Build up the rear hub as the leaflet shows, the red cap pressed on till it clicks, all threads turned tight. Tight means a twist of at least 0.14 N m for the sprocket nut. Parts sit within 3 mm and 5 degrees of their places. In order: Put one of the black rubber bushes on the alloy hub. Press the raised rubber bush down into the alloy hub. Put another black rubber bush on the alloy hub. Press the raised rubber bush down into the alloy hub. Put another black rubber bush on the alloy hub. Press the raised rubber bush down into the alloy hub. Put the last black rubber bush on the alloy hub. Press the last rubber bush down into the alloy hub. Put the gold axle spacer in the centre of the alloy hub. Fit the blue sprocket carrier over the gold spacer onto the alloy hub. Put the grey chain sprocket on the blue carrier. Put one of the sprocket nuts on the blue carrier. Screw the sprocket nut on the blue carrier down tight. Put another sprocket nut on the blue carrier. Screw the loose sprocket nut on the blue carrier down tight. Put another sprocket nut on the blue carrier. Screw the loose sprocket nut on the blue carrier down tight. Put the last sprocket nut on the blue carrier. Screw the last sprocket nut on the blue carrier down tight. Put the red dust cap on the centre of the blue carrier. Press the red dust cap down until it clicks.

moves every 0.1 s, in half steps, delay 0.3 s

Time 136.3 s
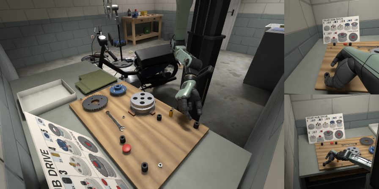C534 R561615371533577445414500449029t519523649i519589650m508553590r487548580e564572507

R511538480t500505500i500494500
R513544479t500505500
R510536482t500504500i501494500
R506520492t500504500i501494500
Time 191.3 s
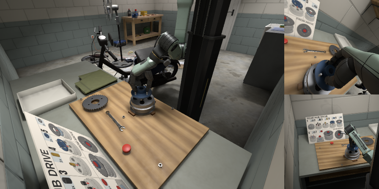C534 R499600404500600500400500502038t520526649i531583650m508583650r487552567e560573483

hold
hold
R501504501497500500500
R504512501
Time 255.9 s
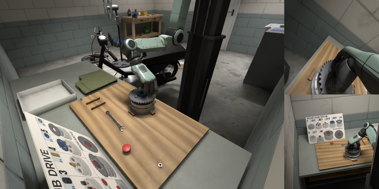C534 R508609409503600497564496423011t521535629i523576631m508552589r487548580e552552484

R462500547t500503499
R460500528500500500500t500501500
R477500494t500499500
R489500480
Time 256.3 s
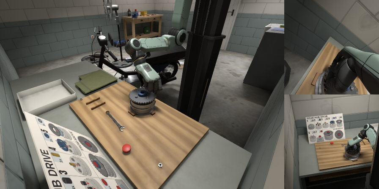C534 R511609414502600497564496423008t522537628i523576631m508552589r487548580e554552487

R487498476
R480500480i499501500
R473500484
R493502479
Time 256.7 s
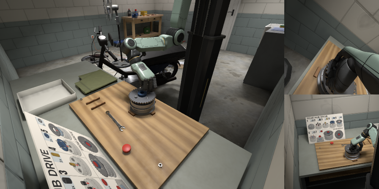C534 R507609414503600497564496424008t522537628i524576630m508552589r487548580e551552484

R520500472
R530498487i500499500
R523498506
R521500513t501501500
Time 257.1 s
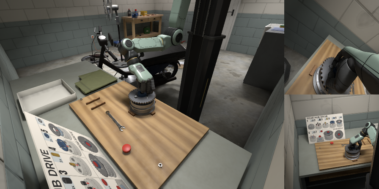C534 R505610409503600497564496423009t522536628i523577630m508552589r487548580e549551482

R523502509
R528502503t501503499
R524500501t501503499
R491500525
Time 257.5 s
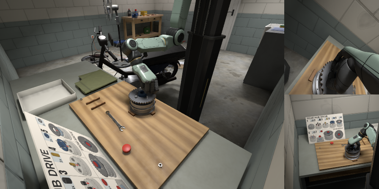C534 R510609410502600497564496423011t522535629i523576631m508552589r487548580e553552485

R459500549
R459500530t500499500
R477500494
R490500479
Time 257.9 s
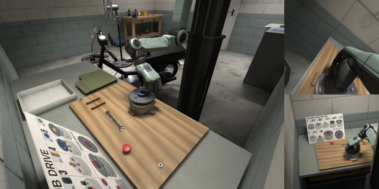C534 R511609414502600497564496423008t523537628i523576631m508552589r487548580e554552487

R489500475
R479498479
R475498486
R496500479
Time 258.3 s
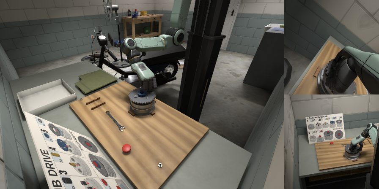C534 R507609414503600497564496424008t523536628i524575630m508552589r487548580e551552484

R520500472
R528500486
R521500507
R521500513
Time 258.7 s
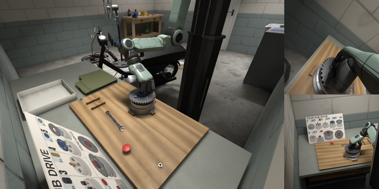C534 R505609409503600497564496423009t523536628i523577631m508552589r487548580e549551482

R523500509t501501500
R528502503
R524502501t500502500
R491500525
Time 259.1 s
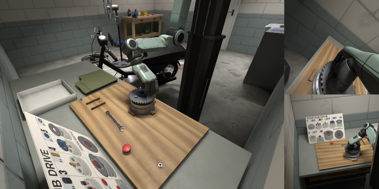C534 R510609410502600497564496423010t522535629i523576631m508552589r487548580e553552485

R459500549
R459500530
R477500494t500499500
R490500479
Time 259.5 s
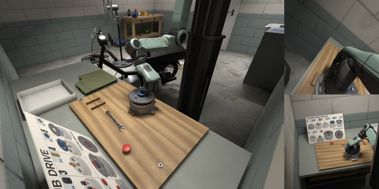C534 R511609414502600497564496423008t522537629i523576631m508552589r487548580e555552487

R487498476
R477498480
R472498483
R490500487i499500500
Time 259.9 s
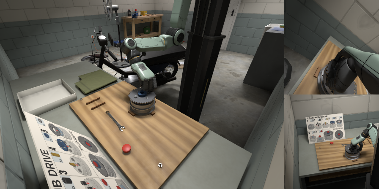C534 R507610414503600497564496424008t522536629i524574630m508552589r487548580e551552485

R517500492
R523500497i500498499
hold
hold
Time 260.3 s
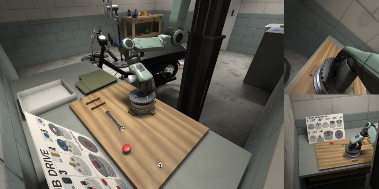C534 R505609411503600497564496423010t522536629i523578631m508552589r487548580e550552483

hold
hold
hold
R500498489
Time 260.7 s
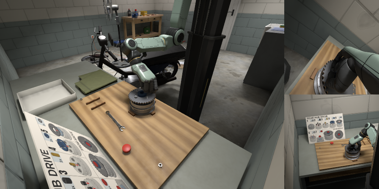C534 R507609411502600497564496423009t522536629i523576630m508552589r487548580e551552484

R500500477
R506500489
R517500506
R533502507t500503499
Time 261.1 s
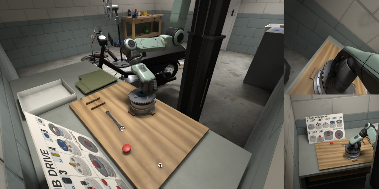C534 R507609409502600497564496423010t522536629i523576630m508552589r487548580e550552483

R537502506
R501500527t501504499
R463500548t500504499
R460502528t500501500
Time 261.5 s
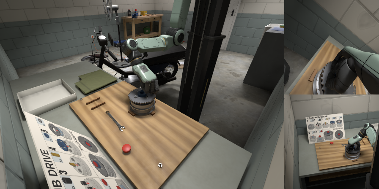C534 R511609410503600497564496423012t522534629i523576630m508552589r487548580e554552485

R477500494t500499500
R490500479
R486498475
R475498477i499503502
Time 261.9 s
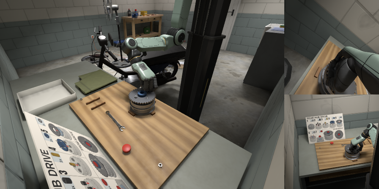C534 R507610416503600497564496423007t522538628i524576630m508552589r487548580e552552485

R468498476
R482500465t499499501i498505503
R500502452i497506504
R506504463i497509505
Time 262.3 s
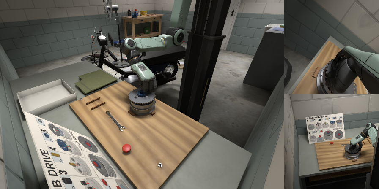C534 R507609414503600498565496424006t523537628i525573628m508552589r487548580e550552483

R507506490i498504502
R518502510i500499499
R525498514i500498499
R530500507
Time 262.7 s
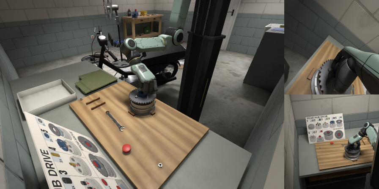C534 R507609408502600497564497423010t522536629i523578632m508552589r487548580e550552483

R525502503t501502499
R491502523t501503499
R459502547
R460500528
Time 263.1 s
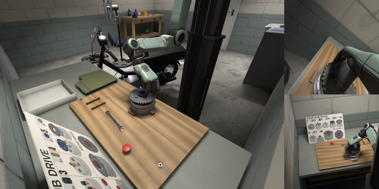C534 R512609410502600497564496423011t522535629i523577631m508552589r487548580e554552486

R480498497t500499500
R487498479
R484500473
R476500476
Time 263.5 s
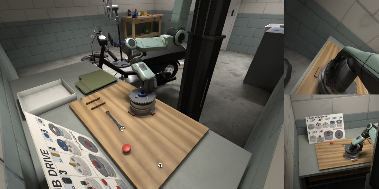C534 R507609416503600497564496423008t522537628i523577631m508552589r487548580e552552485

R469498477
R483500463t500500501i498504503
R499502451i498505503
R504504462i497508504
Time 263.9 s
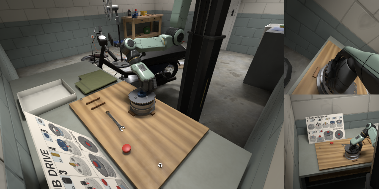C534 R507609414503600498565496424007t523536628i525573629m508552589r487548580e550552484

R511504494
R521500513i500499499
R528498514
R533500507
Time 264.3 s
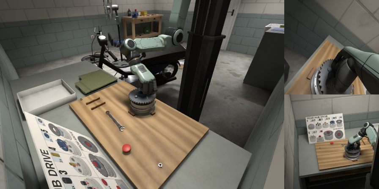C534 R507610408502600497564497423009t522536629i523577631m508552589r487548580e550552483

R525502503t501502499
R490502524t500503499
R459500547
R460500528t500501500
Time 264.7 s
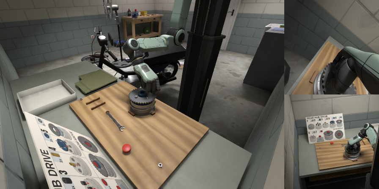C534 R512609410502600497564496423011t522535629i523577631m508552589r487548580e554552486

R479500496t500499500
R486500477t500499500
R484500473i500499500
R475500477
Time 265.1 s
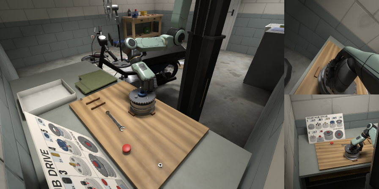C534 R507609416503600497564496423009t522537629i523577631m508552589r487548580e552552485

R469500483
R494502492
R521500496i500496499
R524498499
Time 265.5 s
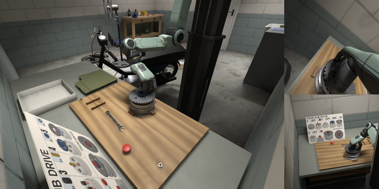C534 R504609412502600497564496424010t522536629i523579631m508552589r487548580e549551483

R513498499
Ri499500500
Ri500501500
hold
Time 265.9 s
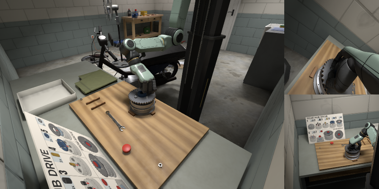C534 R507609411502600497564496423009t522536629i524575630m508552589r487548580e551552483

hold
R500500489
R501500479
R509500489
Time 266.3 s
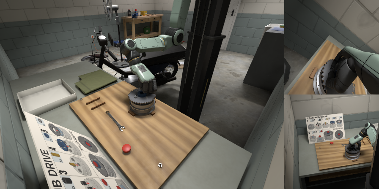C534 R506609410502600497564496423009t522536629i524576630m508552589r487548580e551552483

R520500506
R533500510t501501500
R537500509
R503502528t502503499
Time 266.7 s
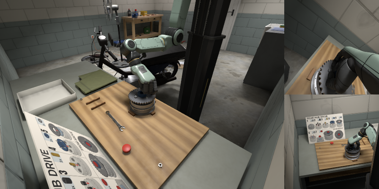C534 R507609408502600497564496423010t521535629i524576630m508552589r487548580e551552483

R463502545
R460502525t500501500
R477500494
R486500480t499499500
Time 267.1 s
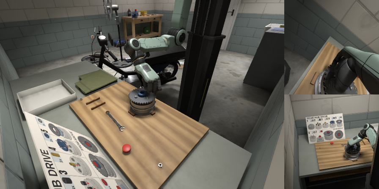C534 R510609413502600497564496423009t523537629i524576630m508552589r487548580e553552486

R483500475
R473498476
R468498476i498503502
R480500463
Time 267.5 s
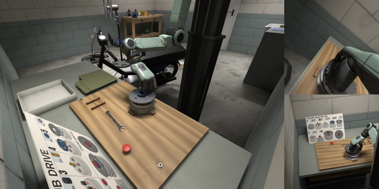C534 R507610414503600497565496424008t523537629i525574629m508552589r487548580e551552484

R499504451i497504504
R504506465i497504504
R514504500i499500500
R521498516i500500499
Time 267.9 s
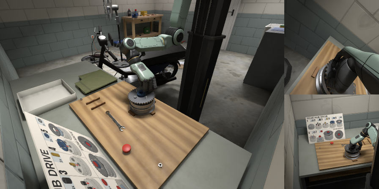C534 R506609410502600497565496424009t522536628i524576630m508552589r487548580e549551482

R527500516
R530500504
R525502500t502502500i500499500
R493502521t501503499
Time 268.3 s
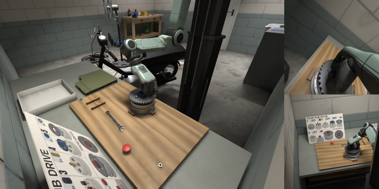C534 R509609409502600497564496423011t521535629i523577631m508552589r487548580e552552484

R460502545t501503499
R462500530t500501499
R480498497
R486500477
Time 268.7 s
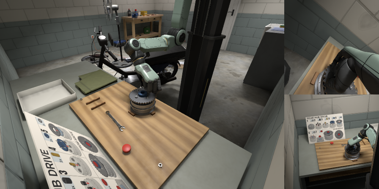C534 R510609413502600497564496423009t523536629i523576631m508552589r487548580e553552486

R482500473
R473500479
R472502483
R497502477i500497499
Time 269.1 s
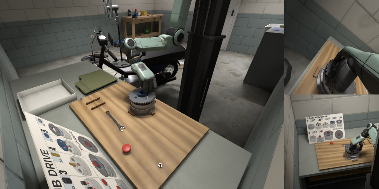C534 R507609414503600497565496424008t523537628i524576630m508552589r487548580e551552484

R525500472
R531498486
R521498507
R518500513t501501500i500501500
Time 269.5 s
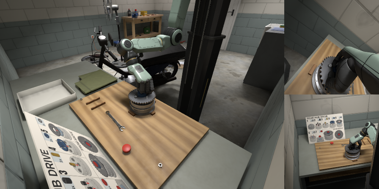C534 R504610409503600497564496423008t523537628i523576631m508552589r487548580e548551482

R523502509t502502500
R528502503
R528500503
R496500524t501504499
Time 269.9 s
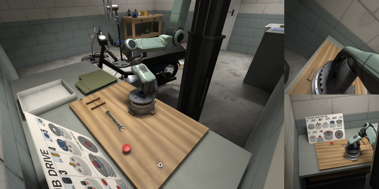C534 R509609409502600497564496423010t521535629i524576631m508552589r487548580e552552484

R460500548
R459502530t500500499
R477500494t499499500
R489500477
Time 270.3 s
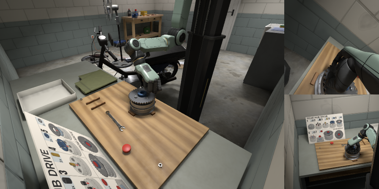C534 R510609413502600497564496423008t523537629i524577631m508552589r487548580e554552486

R484500473
R475500477
R468498479i498504503
R480500477
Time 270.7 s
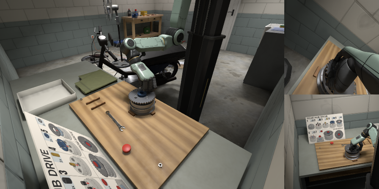C534 R507610414503600497565496424007t522537629i525574629m508552589r487548580e551552484

R499502473i497505504
R501506476
Ri497506504
Ri499500500
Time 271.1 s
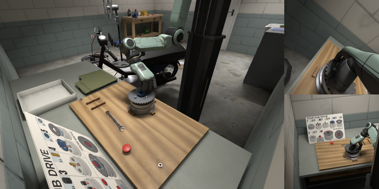C534 R507609413503600497565496424007t522537628i525573628m508552589r487548580e551552484

Ri500499500
R501500501i500499499
R503500486
R503500475
